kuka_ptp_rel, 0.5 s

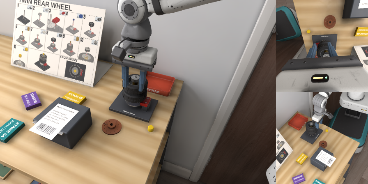R joints 15 29 84 0 67 85, 627 -150 143, 0 -1 -100, 98 -17 1, 38. Torso joints 317. Camera 553 304 492, 10 -77 -63, -99 -17 4

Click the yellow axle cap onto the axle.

PTP_REL {A1 -2.21, A2 -2.73, A3 14.61, A4 0.27, A5 -12.11, A6 -17.30}
